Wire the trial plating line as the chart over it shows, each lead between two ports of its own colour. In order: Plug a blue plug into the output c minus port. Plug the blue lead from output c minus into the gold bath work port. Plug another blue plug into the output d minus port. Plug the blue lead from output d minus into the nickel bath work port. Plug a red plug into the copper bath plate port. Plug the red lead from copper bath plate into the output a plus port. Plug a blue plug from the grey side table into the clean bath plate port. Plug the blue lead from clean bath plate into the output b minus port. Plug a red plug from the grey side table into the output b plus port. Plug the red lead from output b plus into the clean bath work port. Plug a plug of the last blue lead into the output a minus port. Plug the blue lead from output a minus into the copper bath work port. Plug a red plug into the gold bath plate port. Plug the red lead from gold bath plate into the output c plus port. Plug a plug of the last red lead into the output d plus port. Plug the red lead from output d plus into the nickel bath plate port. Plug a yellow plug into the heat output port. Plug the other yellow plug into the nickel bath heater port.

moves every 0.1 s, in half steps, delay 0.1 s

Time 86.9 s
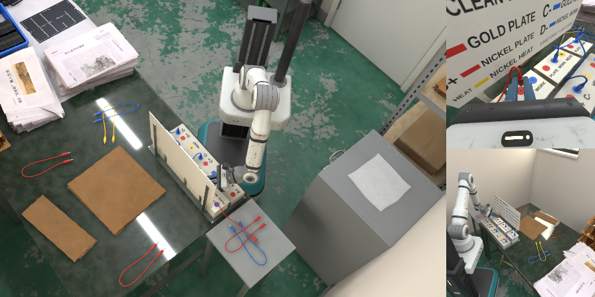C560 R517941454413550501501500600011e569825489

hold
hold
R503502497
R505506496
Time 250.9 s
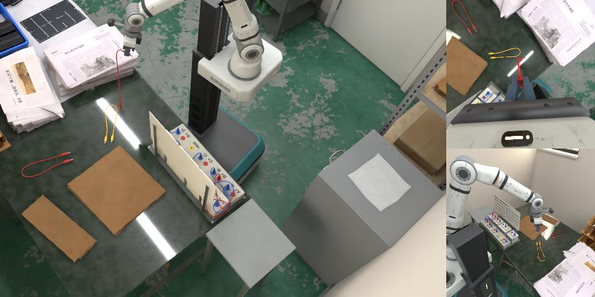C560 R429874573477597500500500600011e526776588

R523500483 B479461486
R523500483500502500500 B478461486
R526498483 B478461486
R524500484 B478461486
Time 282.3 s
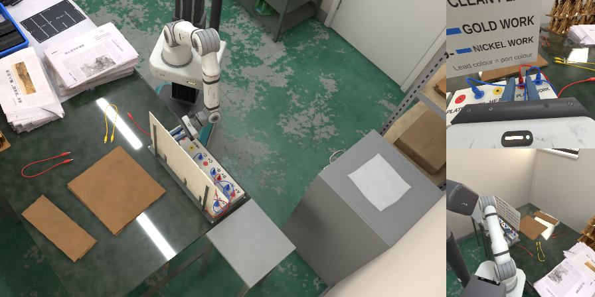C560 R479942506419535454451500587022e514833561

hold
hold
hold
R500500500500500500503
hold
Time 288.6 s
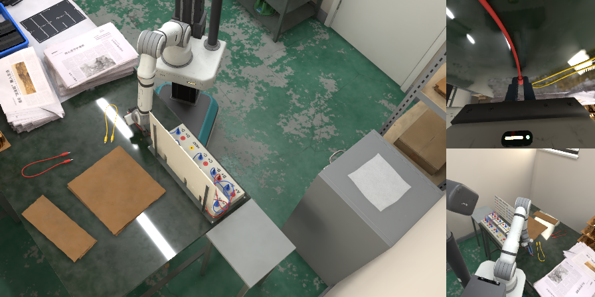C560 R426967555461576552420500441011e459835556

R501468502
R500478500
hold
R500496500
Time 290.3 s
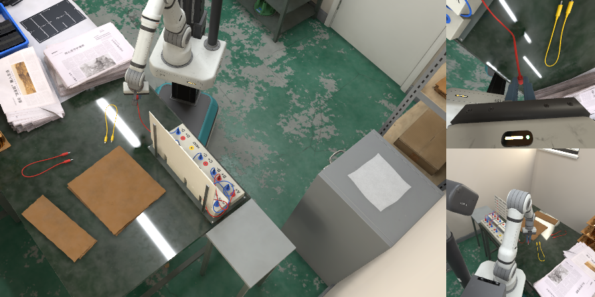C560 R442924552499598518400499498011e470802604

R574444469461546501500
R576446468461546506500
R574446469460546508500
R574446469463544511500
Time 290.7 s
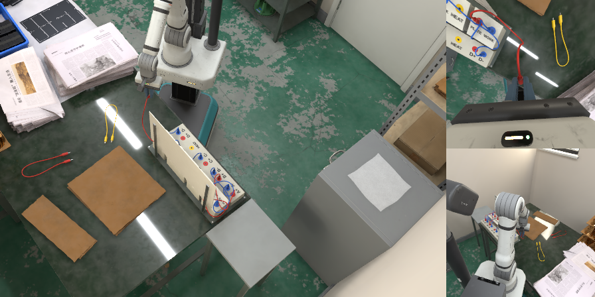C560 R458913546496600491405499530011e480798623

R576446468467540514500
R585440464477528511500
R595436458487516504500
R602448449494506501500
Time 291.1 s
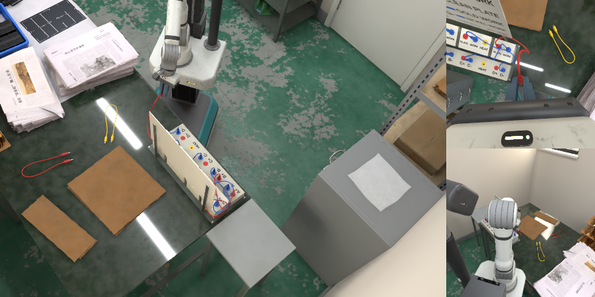C560 R475900539485596476413499550011e482798634

R601470438
R595508425
R585540419
R573568416
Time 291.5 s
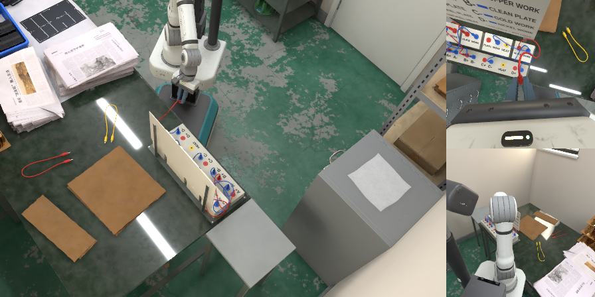C560 R494900525485596475414500551011e485798620

R565580418498500501500
R558584418486500509500
R557584419474500515500
R556582422465498519500
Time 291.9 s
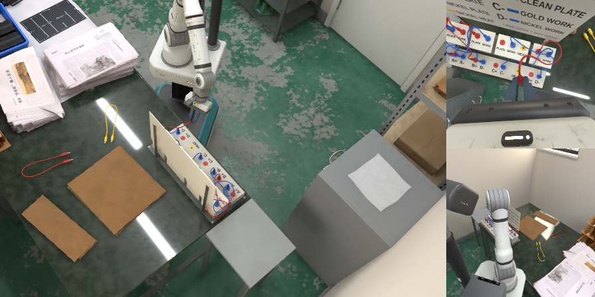C560 R507916509479592467414499552011e494804597

R554580423464498522500
R556582422462498523500
R556584422462498523500
R547590433463498520500
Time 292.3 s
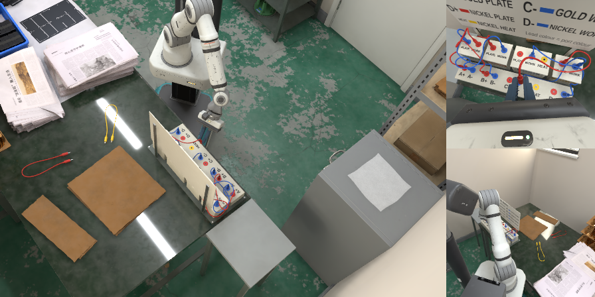C560 R518933494467577446414499552011e509816579

R535592448468498517500
R518582469479498512500
R506562488490498507500
R499534498
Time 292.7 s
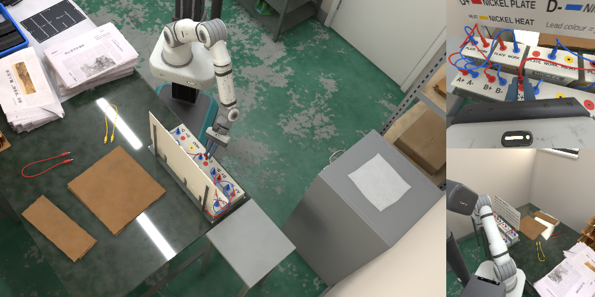C560 R523949487461564434414500551011e521831567

hold
hold
hold
R498510501
R499518503
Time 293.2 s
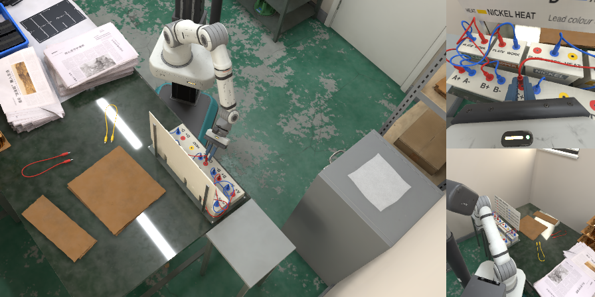C560 R523951487461564434414500551011e522832566

R499520503
R499514503
R498510501
R500510500
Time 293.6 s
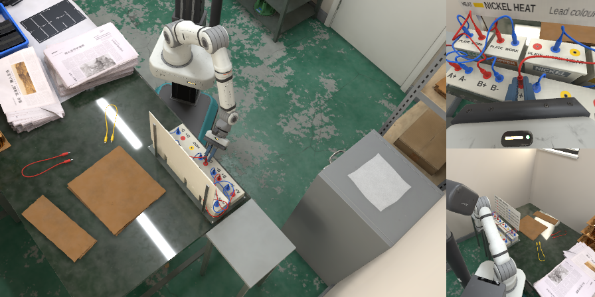C560 R523954487461564434414500551011e522834564

R500510500
R500512500
R501516502
R501518502
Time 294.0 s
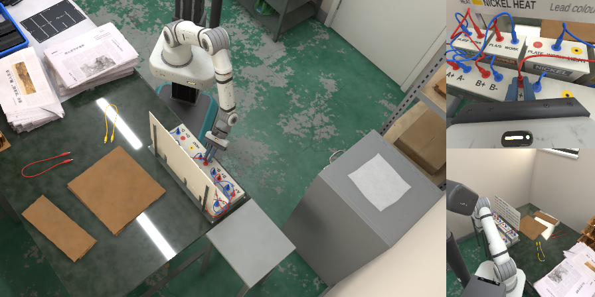C560 R523956487461564434414500551011e523836563

R500520500
R500524500
hold
hold
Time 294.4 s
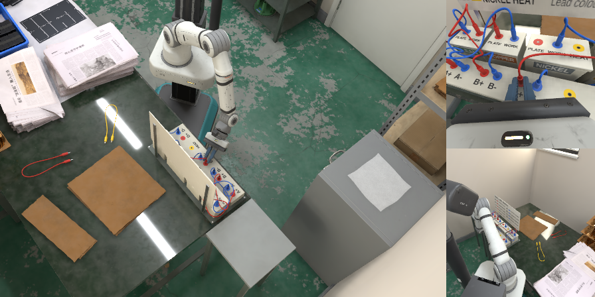C560 R523958487460563433414500551011e524838562

R501508502
R501504502
R501502502
R501500502
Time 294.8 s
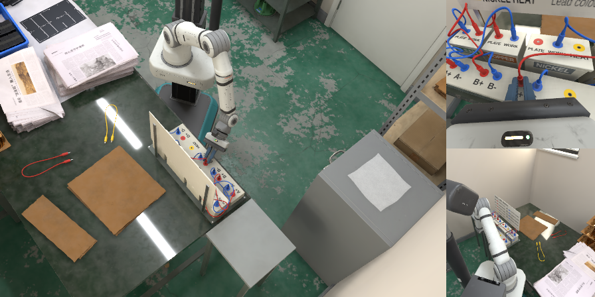C560 R523958487461563434414500551011e524837563

hold
hold
R500500500502500499514
R501498502
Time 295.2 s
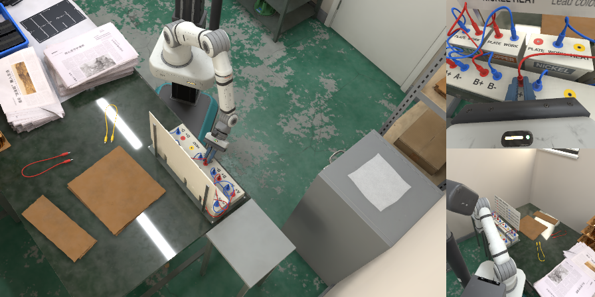C560 R523958487461564434414500551011e524837563

R504482509
R511460519
R515428531502500499500
R512408539505498497500
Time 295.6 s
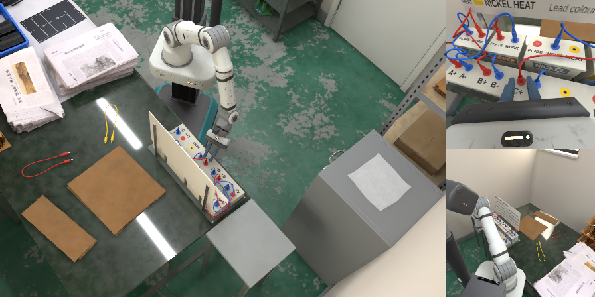C560 R525950491461565434414500551025e523831568

R493398546514496491500
R469400551524494486500
R445412556533494482500
R432426557537492480500
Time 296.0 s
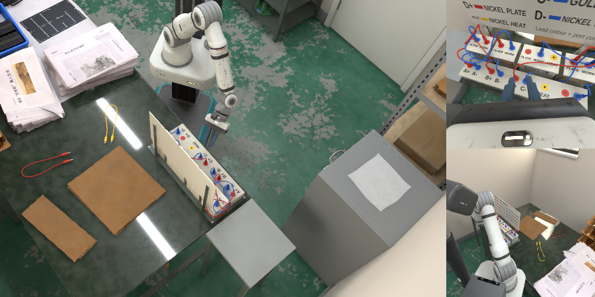C560 R520930501469577444412500547025e508813585

R428446557537492480500
R426464558536492483500
R422478560534492483500
R420486559535492485500
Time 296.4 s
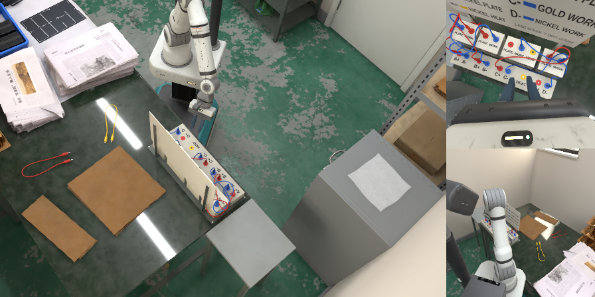C560 R505922512483591463409500542025e493803598

R413490564537492484500
R409494569539492484500
R402492574542490482500
R398492578545490483503
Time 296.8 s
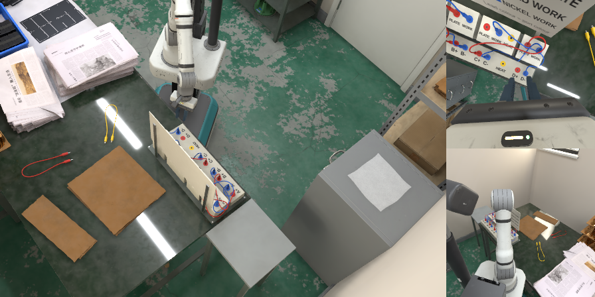C560 R486920526496599488407500536025e484801604

R397492576546490485500
R394492576547490486500
R390498567547490486500
R387508550547490486500
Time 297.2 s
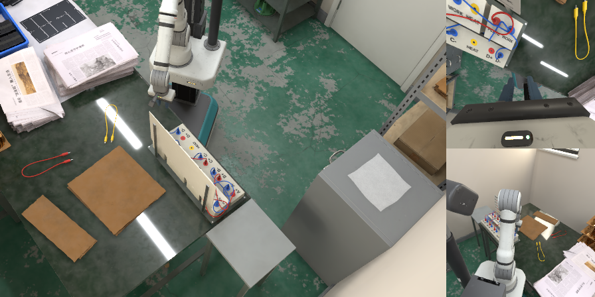C560 R465918541507598519404501529028e476802601

R386524517546490489500
R393538485547490491500
R403550456545490492500
R413556440543490493500
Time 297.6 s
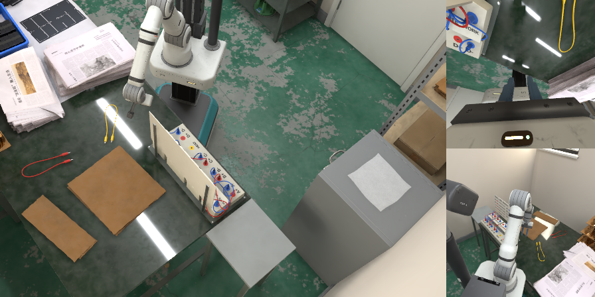C560 R444924539512587548403501522028e462814579

R422558435537492493500
R429554436530492497500
R443544450517496498500
R460532464507498501500
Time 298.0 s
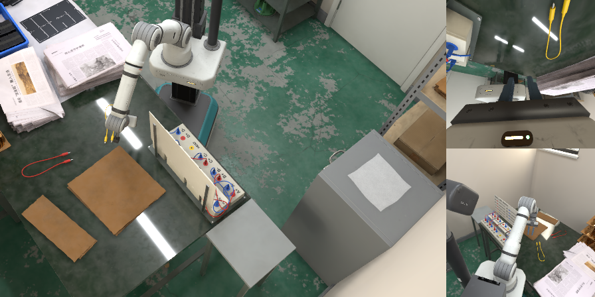C560 R430935526513575565402501518028e452836558

R479516484
R493506495
hold
hold
B502500500
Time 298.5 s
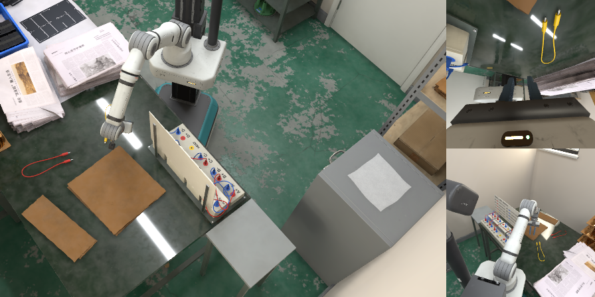C560 R427937524512574566402501517028e450839556

B508500500
B517500500
R498502496502500499500 B525500500
B533500501
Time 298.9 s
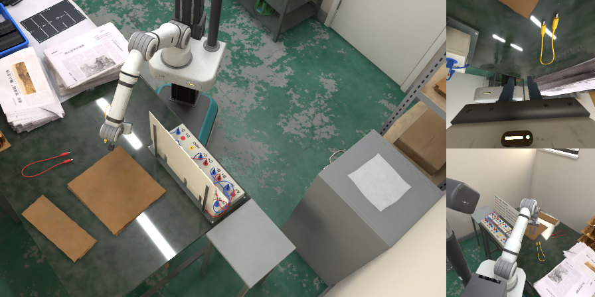C560 R426937520512574566402500517028e448839549

B539500501
B543500501
B546500501
B546500501
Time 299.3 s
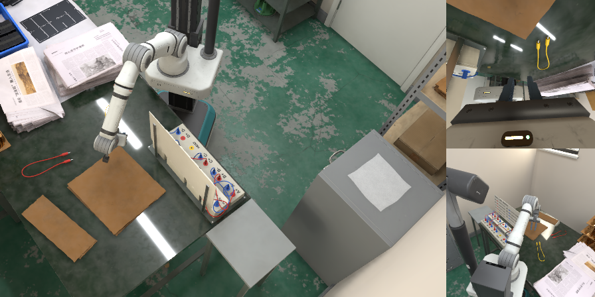C560 R422937504512574566402501517028e444840533

B544500502
B540500502
B535500502
B527500502
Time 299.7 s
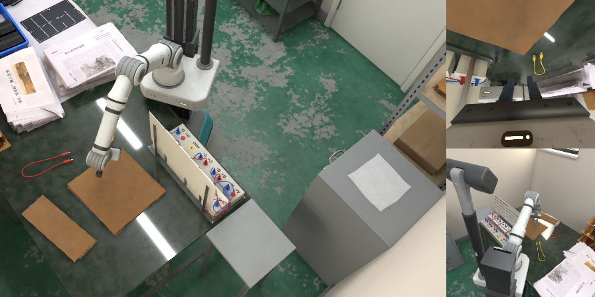C560 R417937487512574566402501517028e440840517

B518500502
hold
hold
hold
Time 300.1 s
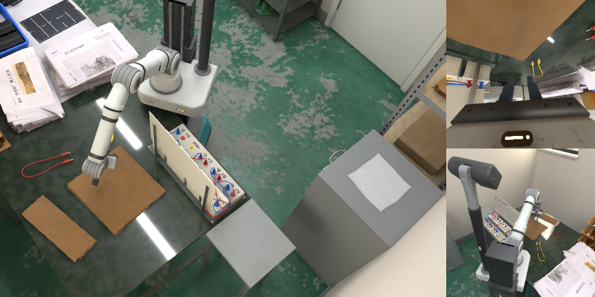C560 R416937481512574567402501517028e438840513

hold
R500500500
hold
hold
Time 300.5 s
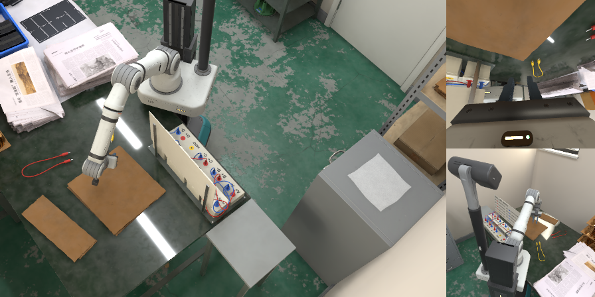C560 R416937481512574566402501517028e439840513

hold
R480506505500504500500 B500500500
R457514512500510500500
R430524520498524501500
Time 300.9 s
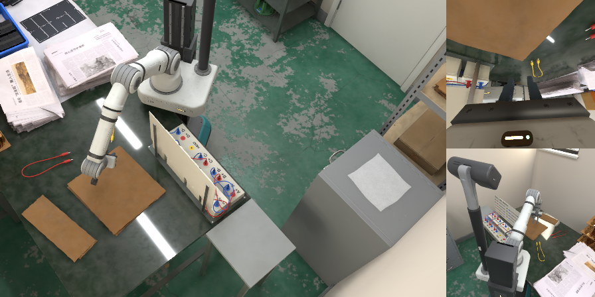C560 R412938482514574566402501520028e436841513

R412530525498538501500
R399532529498550501500
R392536530498554501500
R390536531496554502500
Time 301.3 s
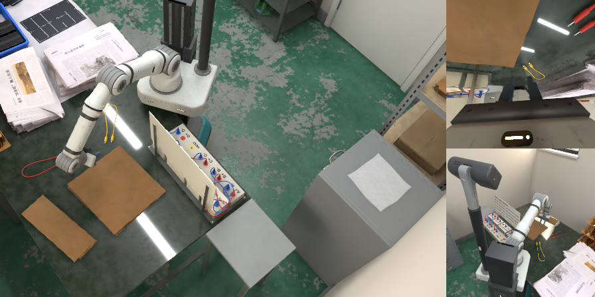C560 R392945487534575557413501550028e418850517

R392536530497554504500
R392536530499554503500
R392540530499554503500
R396544528499552503500
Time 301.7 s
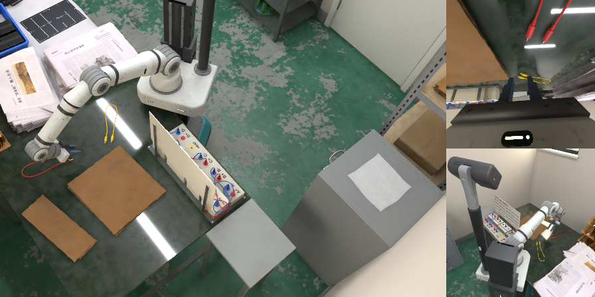C560 R370953493552576540439500579028e400863525

R408548525499546503500
R439548516499530503500
R469544509
R490526503498502501500
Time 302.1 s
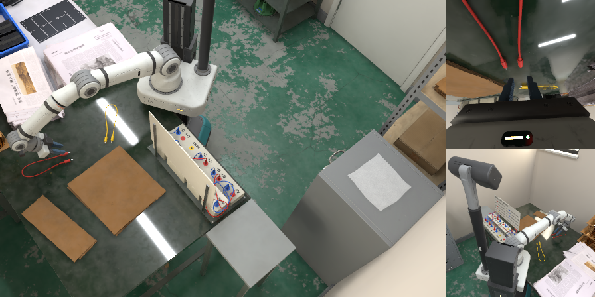C560 R356962497558577527459500591028e391878530

R498510501
R500500500
hold
R502502499500500500495
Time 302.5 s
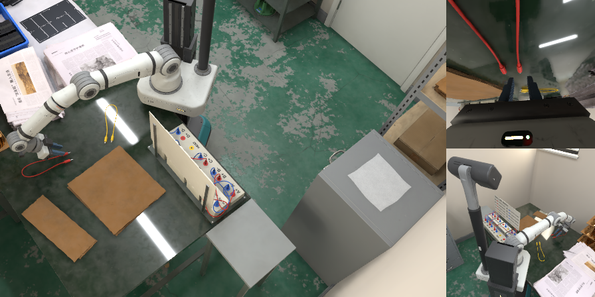C560 R356964497558577526459500591028e390879530

R503514501
R504526500502500499500
R504534500
R504532500
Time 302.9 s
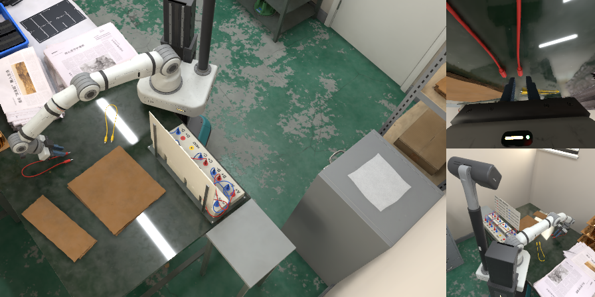C560 R356968497559576527459500591023e390882530

R503524501
R500516500
R500510500
hold
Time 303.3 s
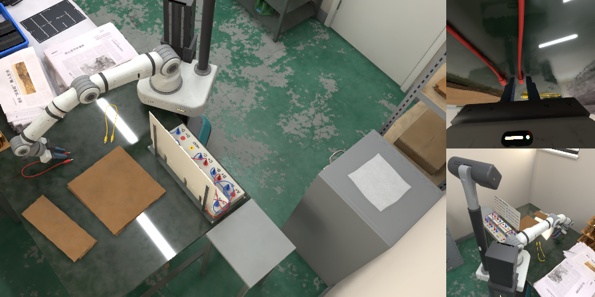C560 R357972497559576527459500591023e390885530

R500500500
R500500500500500500477
hold
hold
hold
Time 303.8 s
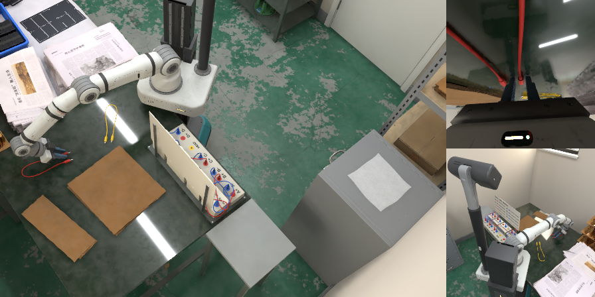C560 R357972497559576527459500591013e390885530

hold
hold
R500498500
R500492500
R500482500
